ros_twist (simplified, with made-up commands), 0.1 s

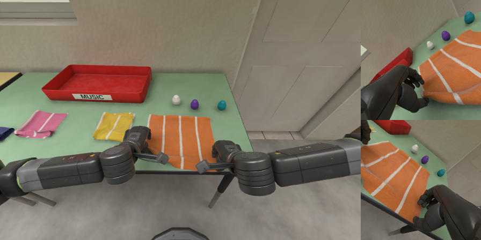R 385 -128 29, 7 5 -100, 100 -1 7, 31, tips 15 24 124, 21 70 126, 4 70 125, -13 71 122, -28 72 109. L 458 130 33, 31 0 -95, -95 1 -31, 32, tips 15 -23 125, 21 -70 125, 4 -71 125, -13 -71 122, -28 -73 109. Base. Head 0 40. Camera 141 0 512, 68 0 -74, 0 -100 0

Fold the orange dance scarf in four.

right_twist: {linear: {x: 0.002, y: -0.068, z: 0.018}, angular: {x: 0.00, y: 0.00, z: 0.00}}
right_gripper: {position: 0.039}
right_thumb: {thumb_x: 0.000, thumb_y: -0.013, thumb_z: 0.000}
right_index: {index_x: 0.000, index_y: 0.022, index_z: 0.000}
right_middle: {middle_x: 0.000, middle_y: 0.023, middle_z: 0.000}
right_ring: {ring_x: 0.000, ring_y: 0.021, ring_z: 0.001}
right_little: {little_x: -0.001, little_y: 0.023, little_z: 0.001}
left_twist: {linear: {x: -0.003, y: 0.062, z: 0.016}, angular: {x: 0.00, y: 0.00, z: 0.00}}
left_gripper: {position: 0.039}
left_thumb: {thumb_x: 0.000, thumb_y: 0.017, thumb_z: 0.000}
left_index: {index_x: 0.000, index_y: -0.019, index_z: 0.000}
left_middle: {middle_x: 0.000, middle_y: -0.019, middle_z: 0.000}
left_ring: {ring_x: 0.000, ring_y: -0.020, ring_z: 0.000}
left_little: {little_x: 0.000, little_y: -0.018, little_z: 0.000}
cmd_vel: {linear: {x: 0.000, y: 0.000}, angular: {z: 0.00}}
head: {pan: 0.00, tilt: 0.00}
